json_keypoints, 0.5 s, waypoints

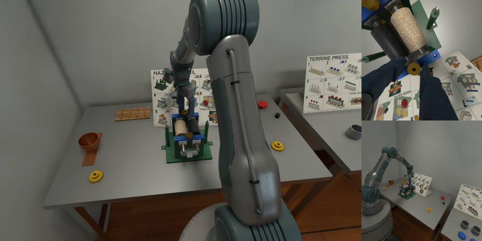R 602 86 157, 0 0 -100, 73 68 -1, 38. Base. Camera -80 147 713, 74 -6 -67, -9 -100 -2
{"arm": {"points": [602.6, 86.6, 277.4, 581.1, 66.4, 157.5, 623.3, 105.9, 157.2]}, "base": [0.0, 0.0, 0.000]}

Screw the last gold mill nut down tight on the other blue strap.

{"arm": {"points": [583.5, 91.2, 276.8, 593.6, 63.9, 156.9, 572.5, 117.7, 156.8]}, "base": [0.0, 0.2, 0.000]}
